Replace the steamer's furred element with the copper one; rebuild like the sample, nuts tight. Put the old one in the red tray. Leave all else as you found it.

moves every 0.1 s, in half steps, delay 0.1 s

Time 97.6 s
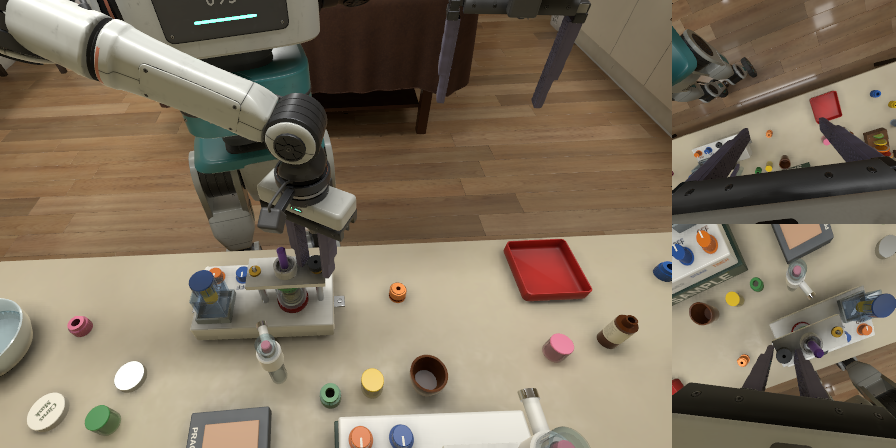C549 R486627336500600500415500553038e418532350 L554578375500600500599500484128e580536441

R500500500
hold
R500500500500498500483
hold
hold
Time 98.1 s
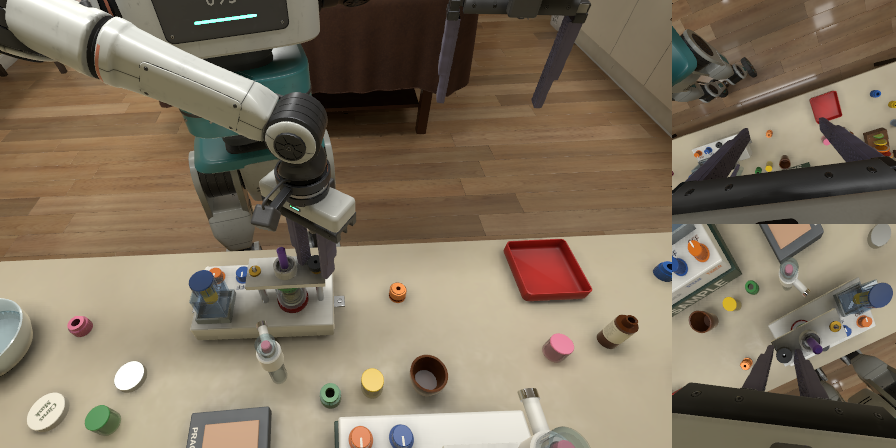C549 R486627336500600500418500557038e418532350 L554578375500600500599500484128e580536441

hold
R500500500500494500500
R500500500500460500500
R500500500500422500490
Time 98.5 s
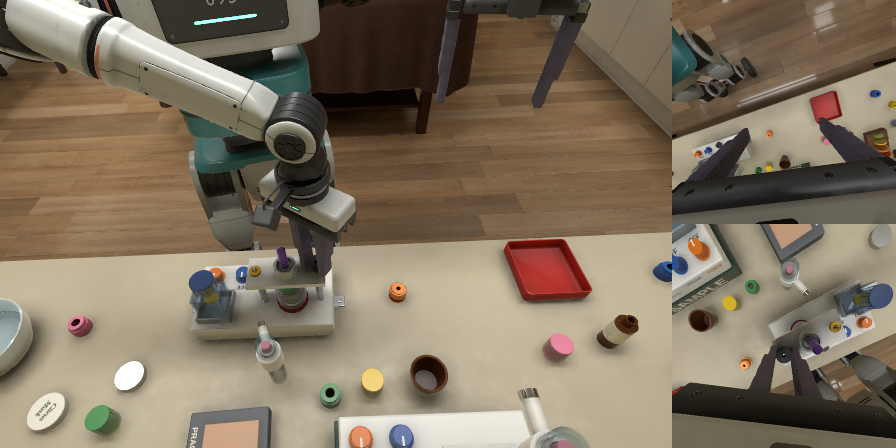C549 R486627336500600500416500555026e418532350 L554578375500600500599500484128e580536441

R500500500500402500500
R500500500500394500500
R500500500500390500500
R500500500500390500500
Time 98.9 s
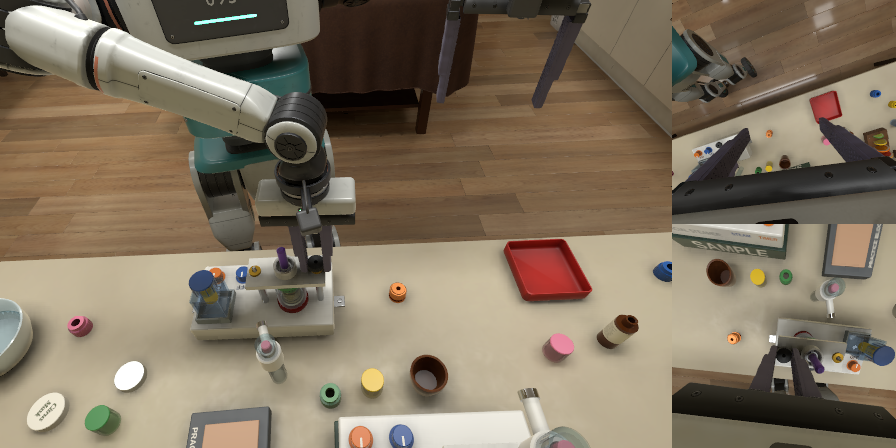C549 R486627336500600500401500490026e416535349 L554578375500600500599500484128e580536441

R500500500500390500500
R500500500500390500500
R498500500500390500500
R498500498500390500500e498506498
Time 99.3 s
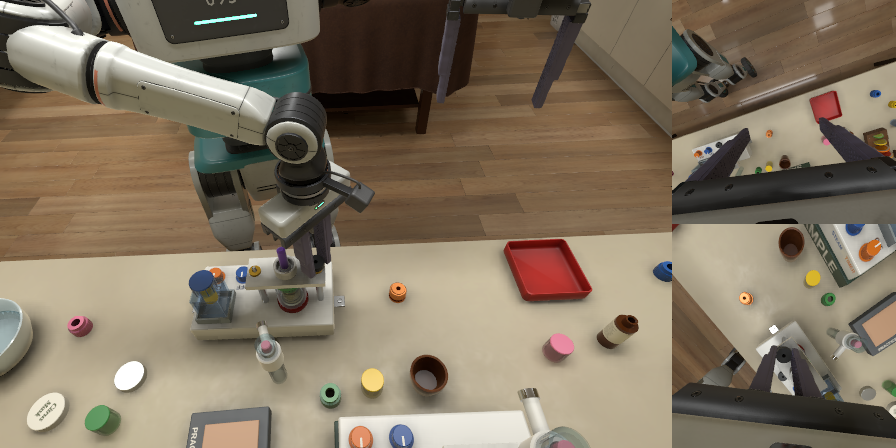C549 R487627336500600500441500419026e415539347 L554578375500600500599500484128e580536441

R498500498500390500500
R498500498498390500500
R498500498500390500500
R498500498500390500500
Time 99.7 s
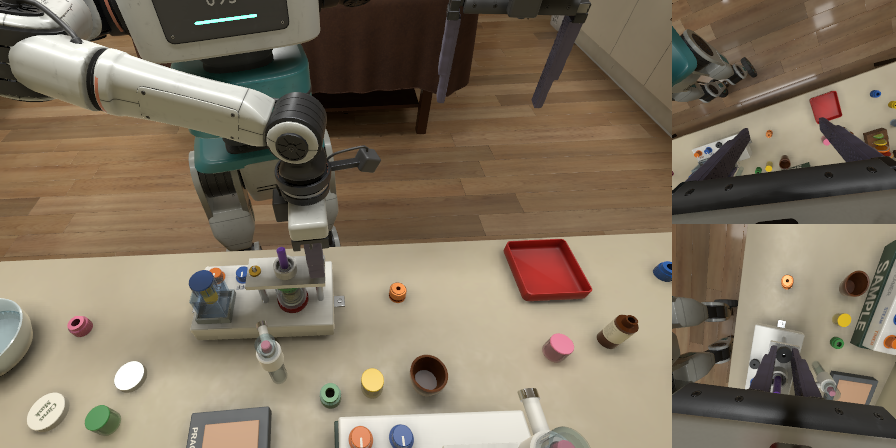C549 R487627336500600500520500402026e414541347 L554578376500600500599500484128e580536441

R498500498498390500500
R498500498500390500500
R498500498500390500500
R498500498498390500500
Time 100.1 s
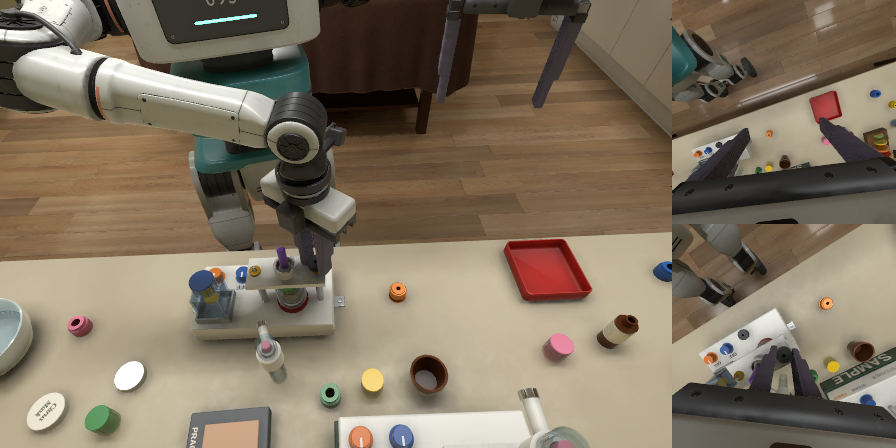C549 R486627336500600501586500449026e414544346 L554578375500600500599500484128e580536441

R500500498500390500500
R500500498500390500500
R500500498500390498500e498498500
R500500498500390500500
